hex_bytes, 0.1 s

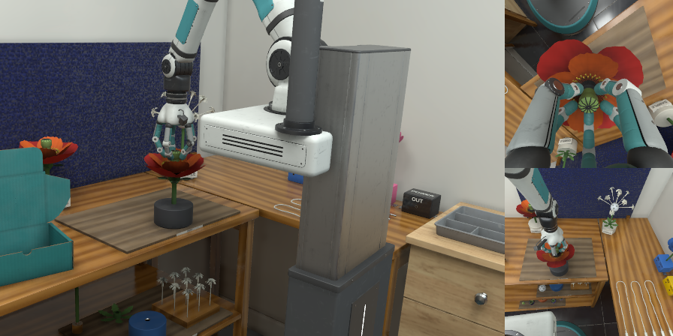R -200 416 1628, 0 100 0, -82 0 58, 39, tips 0 -28 147, 26 -8 146, 16 22 147, -16 22 147, -26 -8 146. Camera 641, 2 26 96, 100 -6 0

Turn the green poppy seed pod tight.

7FF7FF7FC7FE802571C16800800800800800800800800800800800800800800800
